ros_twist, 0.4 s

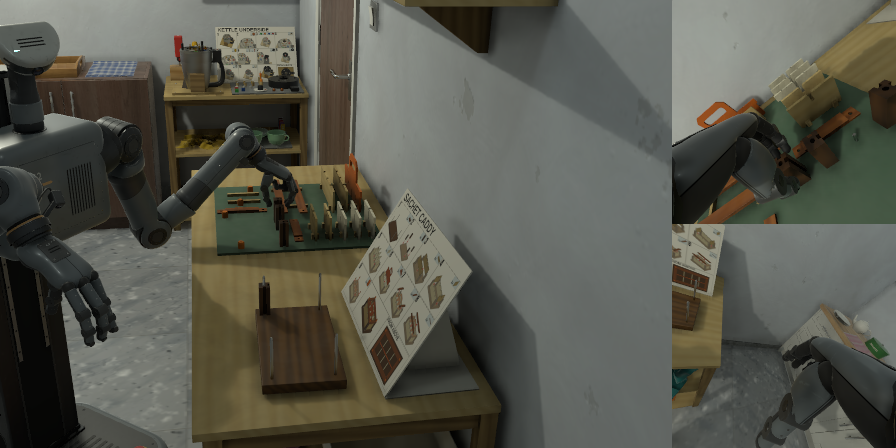R 535 -336 273, 0 0 -100, 100 0 0, 96, tips 17 -13 122, 29 106 123, 6 107 125, -18 107 121. L 249 645 70, 0 -1 -100, -77 -64 0, 35, tips 17 -21 124, 26 -72 124, 6 -72 124, -13 -40 67. Base. Camera 1363 -1011 879, -45 80 -40, 87 49 2

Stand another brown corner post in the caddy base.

right_twist: {linear: {x: 0.000, y: 0.000, z: 0.000}, angular: {x: 0.00, y: 0.00, z: 0.00}}
right_gripper: {position: 0.096}
right_thumb: {thumb_x: 0.000, thumb_y: 0.000, thumb_z: 0.000}
right_index: {index_x: 0.000, index_y: 0.000, index_z: 0.000}
right_middle: {middle_x: 0.000, middle_y: 0.000, middle_z: 0.000}
right_ring: {ring_x: 0.000, ring_y: 0.000, ring_z: 0.000}
left_twist: {linear: {x: 0.000, y: 0.000, z: 0.000}, angular: {x: 0.00, y: 0.00, z: 0.00}}
left_gripper: {position: 0.024}
left_thumb: {thumb_x: 0.000, thumb_y: -0.018, thumb_z: 0.000}
left_index: {index_x: 0.001, index_y: 0.015, index_z: 0.000}
left_middle: {middle_x: 0.000, middle_y: 0.013, middle_z: 0.000}
left_ring: {ring_x: 0.000, ring_y: 0.000, ring_z: 0.000}
cmd_vel: {linear: {x: 0.000, y: 0.000}, angular: {z: 0.000}}
